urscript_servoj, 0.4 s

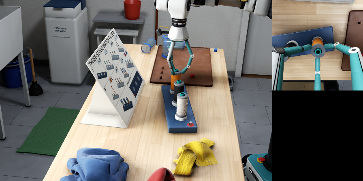R joints 101 27 -86 82 -86 97 14, 579 -38 954, 0 0 -100, -74 -67 0, 38, tips 0 -24 199, 24 13 200, -22 13 200. Torso joints 281. Base. Camera 1021 1438 1642, -16 -88 -46, -98 18 0
servoj([1.7598, 0.4656, -1.5078, 1.4365, -1.5086, 1.6862, 0.2462])
rq_move(199)
set_thumb([0.000, -0.024, 0.199])
set_index([0.024, 0.013, 0.200])
set_middle([-0.022, 0.013, 0.200])
set_torso([0.281])
set_base([0.000, 0.000, 0.0000])

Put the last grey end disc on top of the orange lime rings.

servoj([1.7871, 0.4673, -1.4936, 1.4282, -1.4886, 1.7156, 0.2402])
rq_move(188)
set_thumb([0.000, -0.029, 0.199])
set_index([0.028, 0.016, 0.200])
set_middle([-0.026, 0.016, 0.200])
